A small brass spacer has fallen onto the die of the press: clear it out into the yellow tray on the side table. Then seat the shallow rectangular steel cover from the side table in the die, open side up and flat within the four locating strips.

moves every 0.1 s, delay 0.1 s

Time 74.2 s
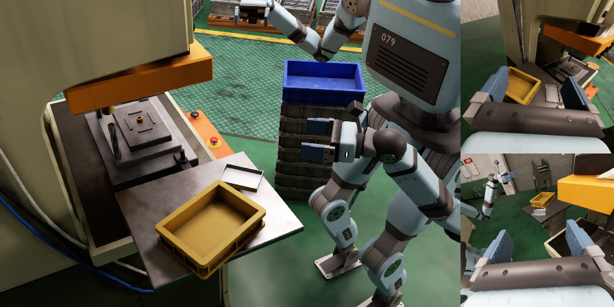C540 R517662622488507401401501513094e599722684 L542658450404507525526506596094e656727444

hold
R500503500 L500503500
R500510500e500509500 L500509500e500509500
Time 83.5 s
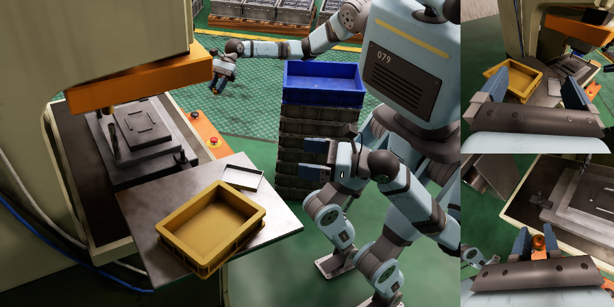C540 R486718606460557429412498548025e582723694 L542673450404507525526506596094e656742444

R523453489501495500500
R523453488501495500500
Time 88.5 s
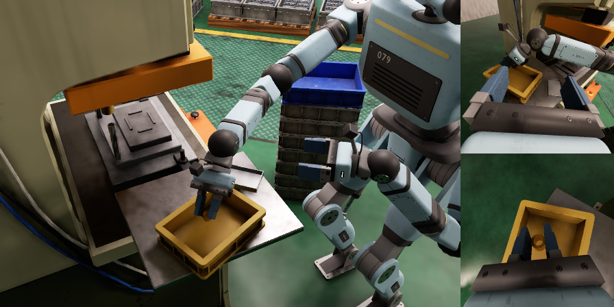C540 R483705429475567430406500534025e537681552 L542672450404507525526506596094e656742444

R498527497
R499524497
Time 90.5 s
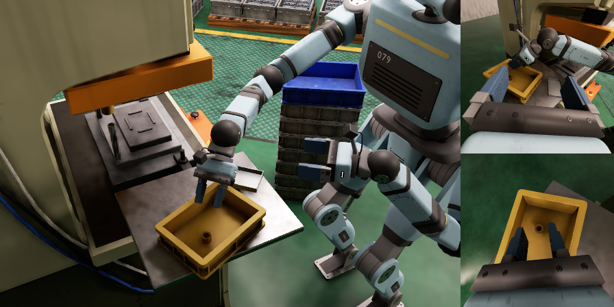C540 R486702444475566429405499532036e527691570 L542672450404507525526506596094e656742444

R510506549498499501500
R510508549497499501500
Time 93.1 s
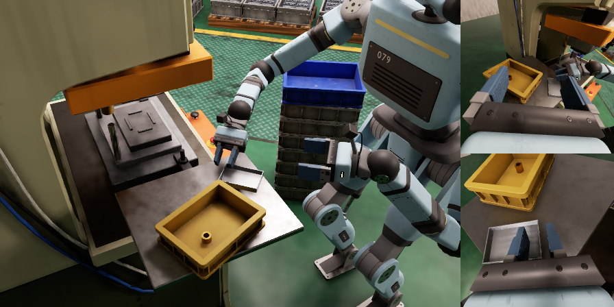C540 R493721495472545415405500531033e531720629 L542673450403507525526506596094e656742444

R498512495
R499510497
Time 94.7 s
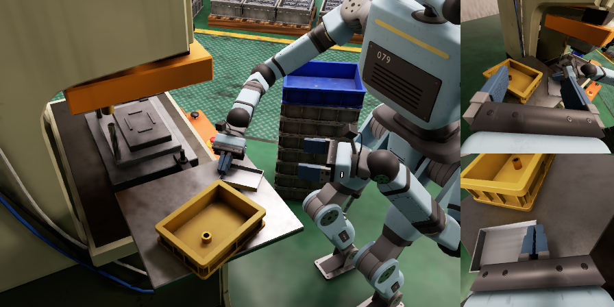C540 R493723493472545415405499531002e531720627 L542673450404507525526506596094e656742444

R500483500
R500488500
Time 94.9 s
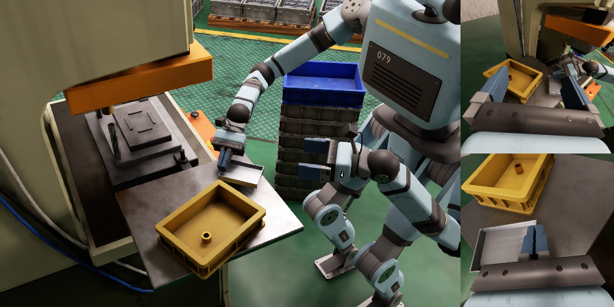C540 R493719493472546415405500531002e530719627 L542672450404507525526506596094e656742444

hold
R501498500
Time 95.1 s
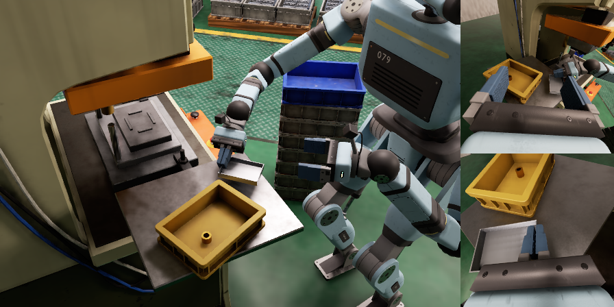C540 R493718493472546415405500531002e529719627 L542673450404507525526506596094e656742444

hold
hold
hold
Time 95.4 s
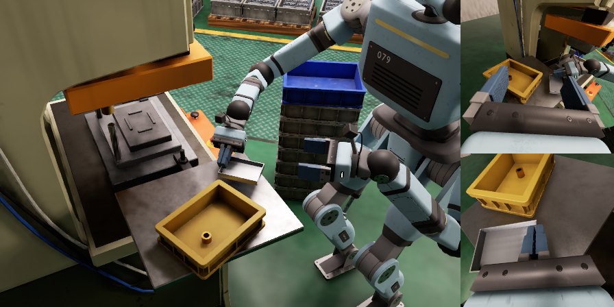C540 R493718493472545415405500531002e529719627 L542672450404507525526506596094e656742444

R498499507498501498500
R495499515497502497500
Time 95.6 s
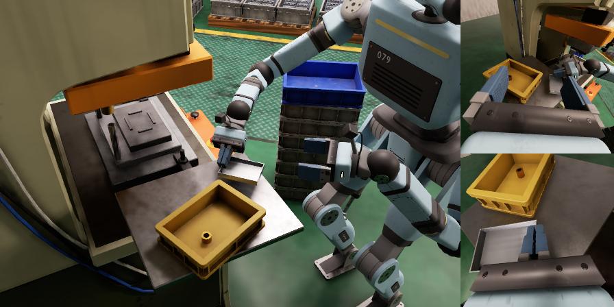C540 R492718494472545415405501532002e530719628 L542673449404507525526506596094e656742444

R491500526496502495500
R488500536494503494500e504497535
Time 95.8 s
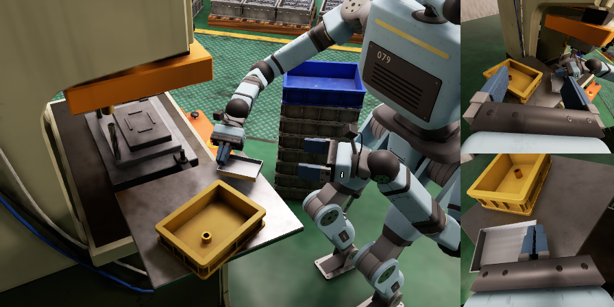C540 R490718499472544414406505533002e530719633 L542673450404507525526506596094e656742444

R486501544493504493500e506495543
R483503549493504493500e508493546
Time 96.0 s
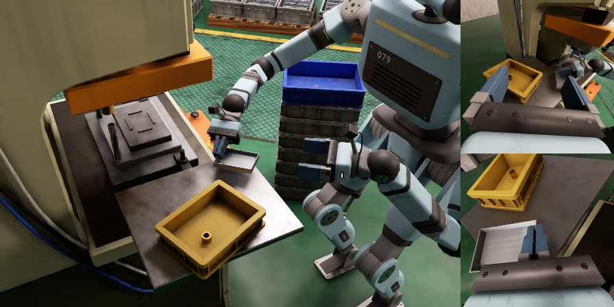C540 R487718509472541413407512536002e532718642 L542673450404507525526506596094e656742444

R482506550494503495500e508489546
R481509549495503496500e508486545
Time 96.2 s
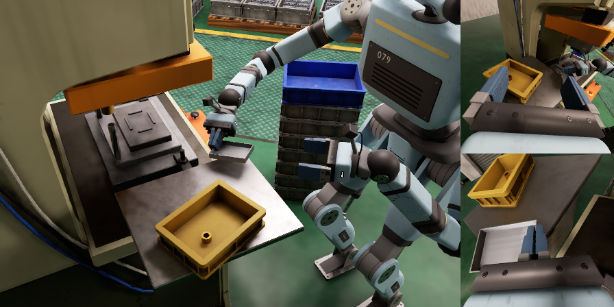C540 R483719520471538412409517537002e533716653 L542672450404507525526506596094e656742444

R482512548497503497500e507483542
R481515548498502498500e507480539
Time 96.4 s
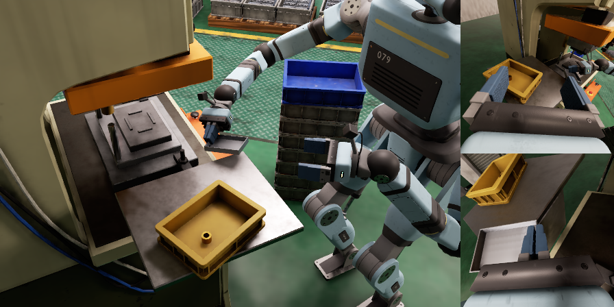C540 R479722531470536412410520539002e535712662 L542673450404507525526506596094e656742444

R481518547
R481519547500500501500
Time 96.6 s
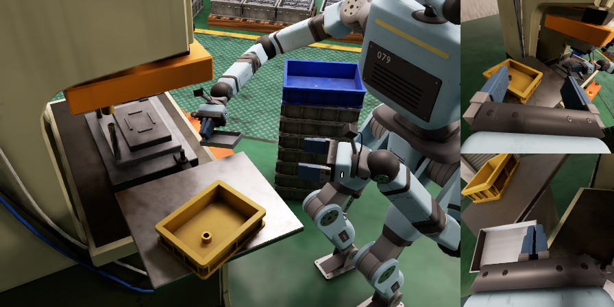C540 R475726541470535412410521539002e537707670 L542672450404507525526506596094e656742444

R481522546501500503500
R480523545502500503500
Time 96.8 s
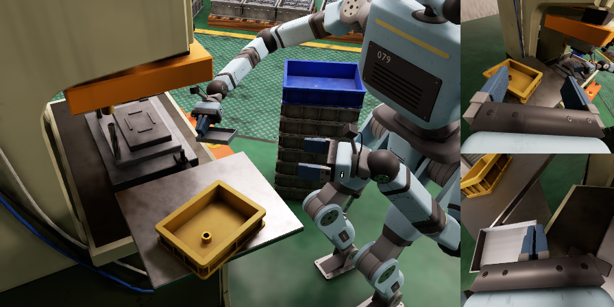C540 R471731551469535412410518539002e539705676 L542672450404507525526506596094e656742444

R479523544502501503500
R479522544501502503500
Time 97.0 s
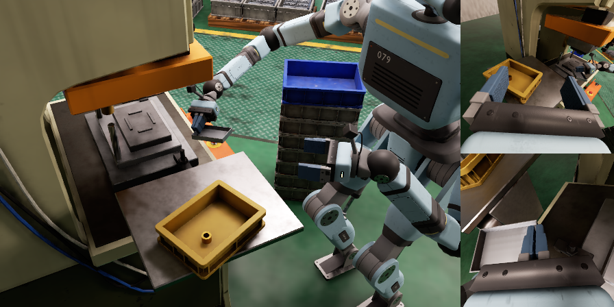C540 R466736561468536413410515540002e543706679 L542673450404507525526506596094e656742444

R478520545501503502500
R476518546501505501500
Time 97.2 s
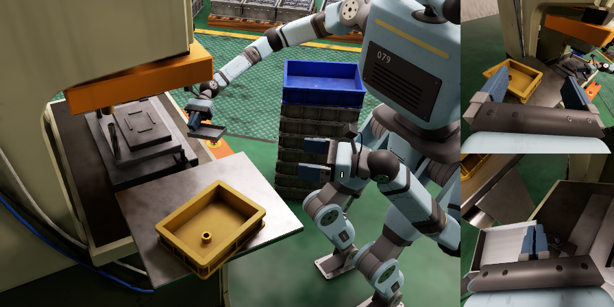C540 R461741571465536414410513542002e547709682 L542673450404507525526506596094e656742444

R475515546501508500500
R475514546500510500500
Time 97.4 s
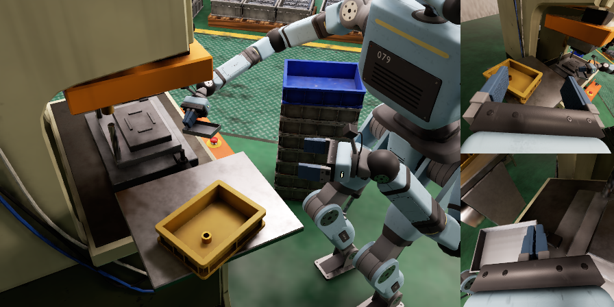C540 R455744582460537416413513547002e550710684 L542673450404507525526506596094e656742444

R474511547499511499500
R473510547499512498500
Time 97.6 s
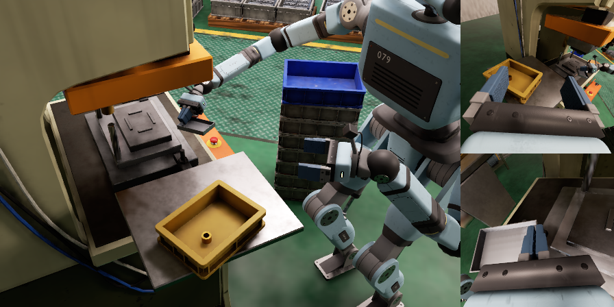C540 R450747592454536419417514554002e552711685 L542673450404507525526506596094e656742444

R471507548499514498500
R471506548498516497500
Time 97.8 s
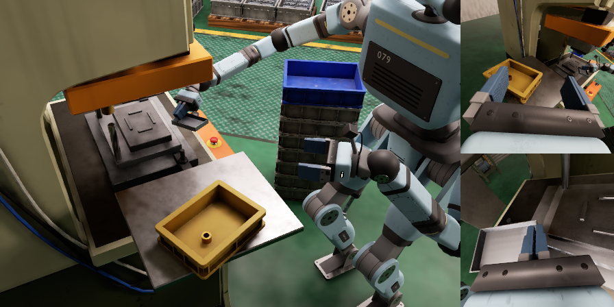C540 R443749603446537424423515562002e553710686 L542673450404507525526506596094e656742444

R471506548498517497500
R472506547498516497500
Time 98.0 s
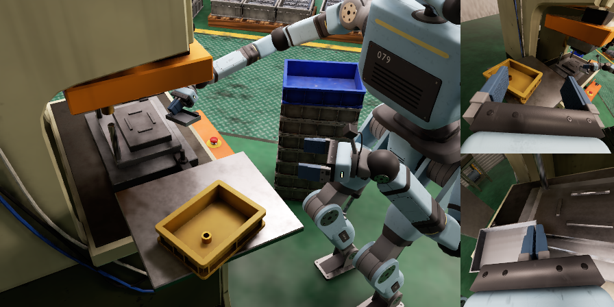C540 R437750613438537431432518571002e553710687 L542672450404507525526506596094e656742444

R473505546498516497500
R473504544498515498500
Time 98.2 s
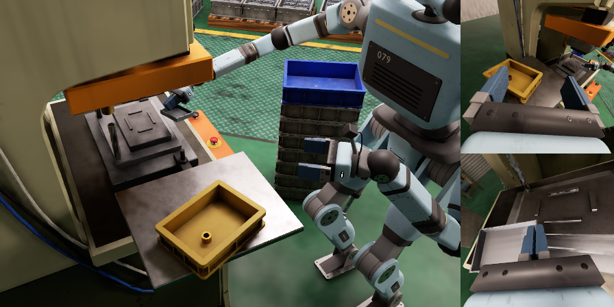C540 R431752624431537438441520578002e553709688 L542673450404507525526506596094e656742444

R477504538498513498500
R482504530498510498500
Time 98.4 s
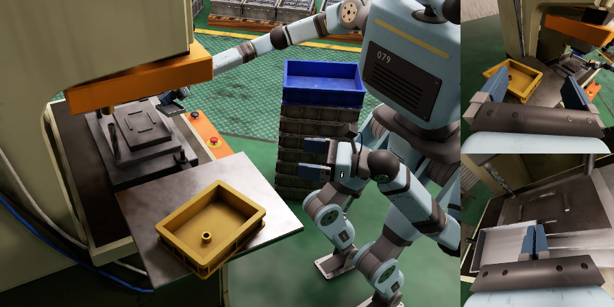C540 R425753633425538445449522584002e552709687 L542673450404507525526506596094e656742444

R488502521499507499500
R493500513499505499500
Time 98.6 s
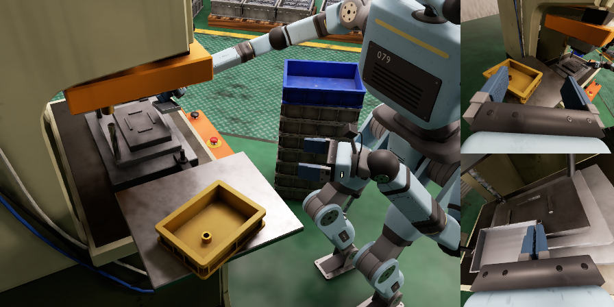C540 R422754638423538449454523586002e551709686 L542673450404507525526506596094e656742444

R497500506
hold
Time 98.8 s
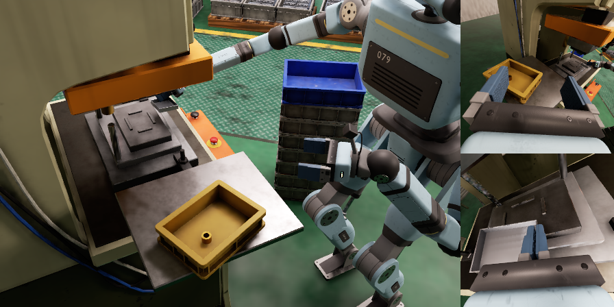C540 R421754639422538451456523587002e551708686 L542672450404507525526506596094e656742444

hold
hold
R500499500
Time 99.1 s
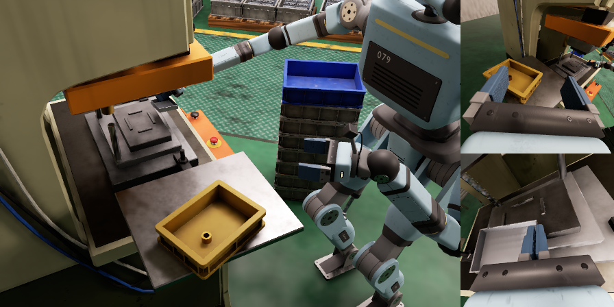C540 R421754639422538451456523587002e551708686 L542673450404507525526506596094e656742444

R499499499
R494500496
R487502493
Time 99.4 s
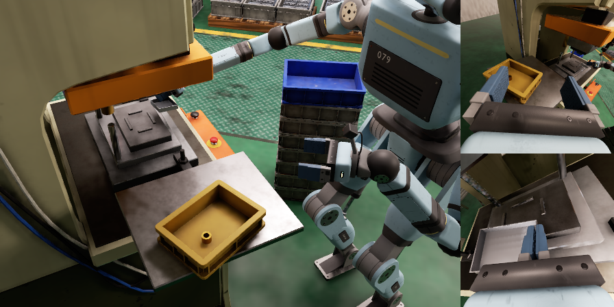C540 R421754639422538450456523587002e550709685 L542672450404507525526506596094e656742444

R478504490
R472506487
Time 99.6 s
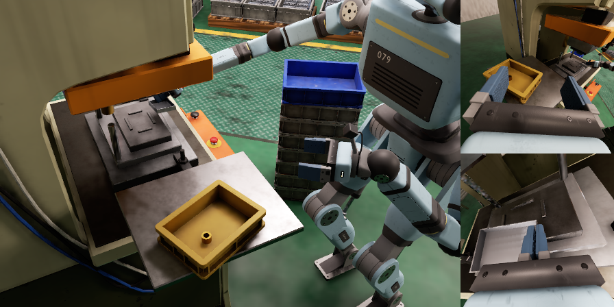C540 R417755637422538450456523587002e546711679 L542672450403507525526506596094e656742444

R471505486
R474503487
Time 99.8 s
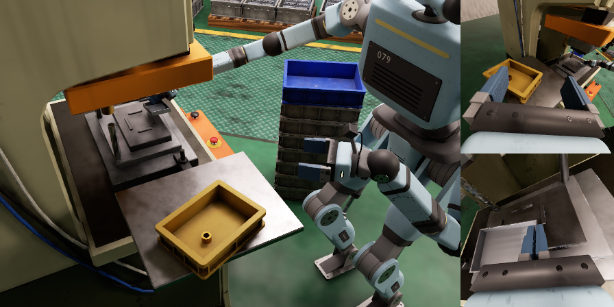C540 R410756634422538450456523587002e541712671 L542673450404507525526506596094e656742444

R477501488
R478500489
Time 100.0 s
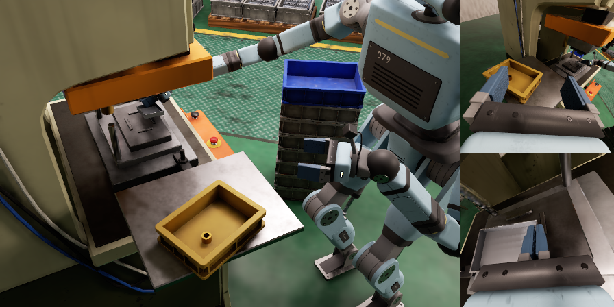C540 R405757631422538450456523587002e536713663 L542673450403507525526506596094e656742444

R480500490501500500500
R483501491502500500500
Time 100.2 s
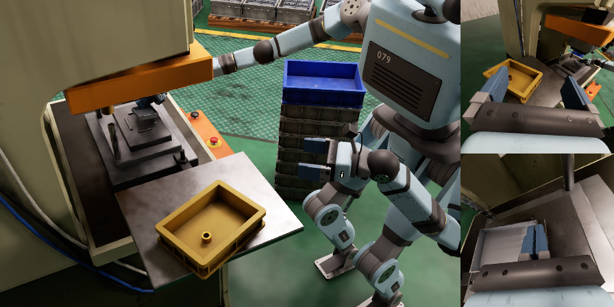C540 R400757629422538450456523587002e531711655 L542672450403507525526506597094e656742444

R491501494504501500500
R498502497506501501500
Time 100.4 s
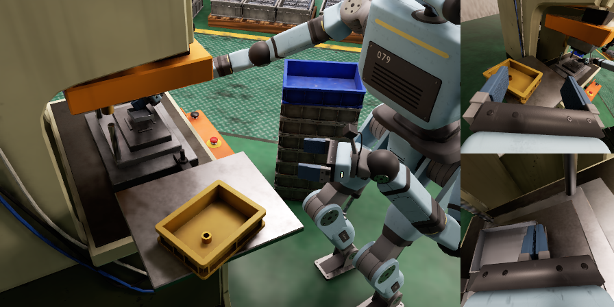C540 R397758627422539451456521587002e529710652 L542673450404507525526506596094e656742444

R501502500507500501500
R501502499507500500500
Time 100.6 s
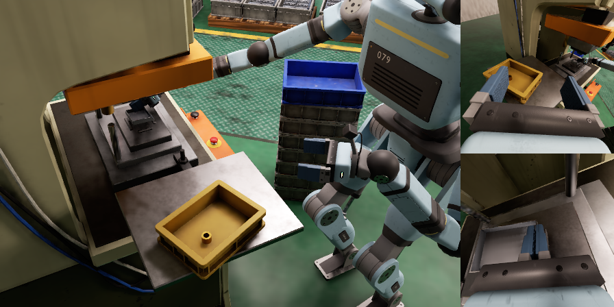C540 R397758627421541454456515589002e529710652 L542673450403507525526506596094e656742444

R500502499506500500500
R500502499505500501500
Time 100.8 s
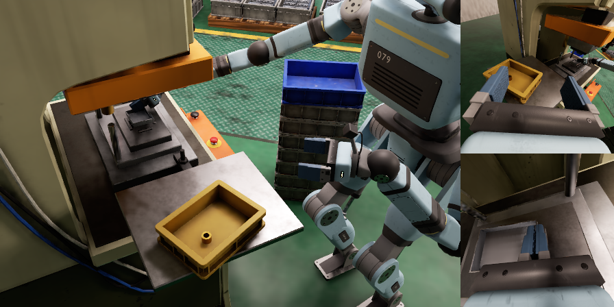C540 R397759626421544457456510589002e528709653 L542672450403507525526506596094e656742444

R501501499505500501500
R501501499504500501500
